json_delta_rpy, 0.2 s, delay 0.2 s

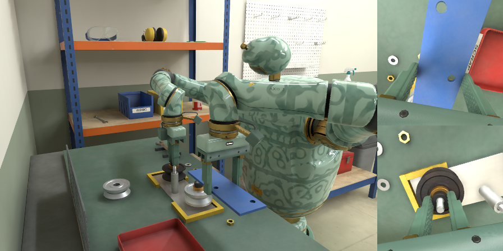R 461 -74 95, -1 1 -100, 6 100 1, 23. L 483 237 149, 0 1 -100, 100 -2 0, 66. Base. Camera 822 716 446, -45 -85 -26, -88 47 0

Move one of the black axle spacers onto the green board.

{"right": {"position": {"x": 0.8, "y": -0.5, "z": 21.1}, "grip": 0.00}, "left": {"grip": 0.50}}
